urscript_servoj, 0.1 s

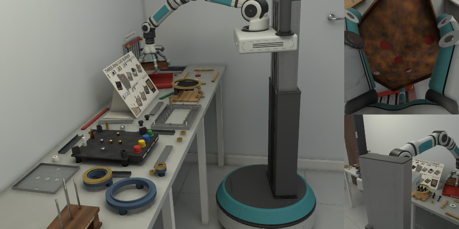R joints 27 66 60 1 54 -31, 680 -307 123, 1 1 -100, 100 7 1, 158, tips 0 -110 133, 97 -32 138, 59 85 137, -59 86 137, -99 -32 137. Torso joints 869. Base. Camera 315 2055 735, 10 -92 -37, -99 -8 -8
servoj([0.4636, 1.1569, 1.0420, 0.0108, 0.9377, -0.5374])
rq_move(0)
set_thumb([0.000, -0.110, 0.133])
set_index([0.097, -0.032, 0.138])
set_middle([0.059, 0.085, 0.137])
set_ring([-0.059, 0.086, 0.137])
set_little([-0.099, -0.032, 0.137])
set_torso([0.869])
set_base([0.000, 0.000, 0.0000])

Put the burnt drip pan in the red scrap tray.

servoj([0.4639, 1.2493, 0.9831, 0.0109, 0.8903, -0.5427])
set_thumb([0.000, -0.083, 0.145])
set_index([0.069, -0.024, 0.148])
set_middle([0.053, 0.058, 0.146])
set_ring([-0.053, 0.061, 0.146])
set_little([-0.073, -0.025, 0.148])
set_base([0.000, 0.000, 0.0001])
